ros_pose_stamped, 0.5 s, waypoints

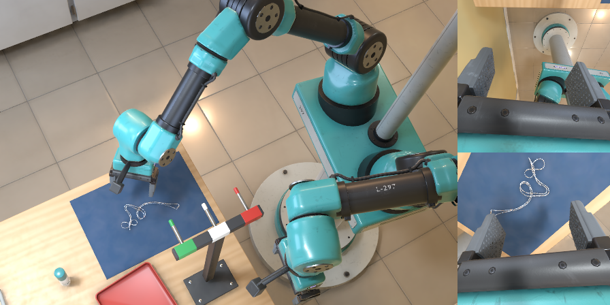R 709 -23 127, 16 30 -94, 87 -49 0, 85. L 482 357 401, 0 0 -100, 0 -100 0, 94. Camera 788 542 1525, -22 -37 -90, -94 33 9
right_pose: {position: {x: 0.7088, y: -0.0231, z: 0.1271}, orientation: {x: -0.850, y: -0.498, z: -0.148, w: 0.090}}
right_gripper: {position: 0.0852}
left_pose: {position: {x: 0.4823, y: 0.3574, z: 0.4009}, orientation: {x: 1.000, y: 0.000, z: 0.000, w: 0.001}}
left_gripper: {position: 0.0940}

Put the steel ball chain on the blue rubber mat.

right_pose: {position: {x: 0.6891, y: -0.0485, z: 0.1802}, orientation: {x: -0.849, y: -0.499, z: -0.145, w: 0.092}}
right_gripper: {position: 0.0940}
left_pose: {position: {x: 0.4822, y: 0.3573, z: 0.4009}, orientation: {x: 1.000, y: 0.000, z: 0.000, w: 0.000}}
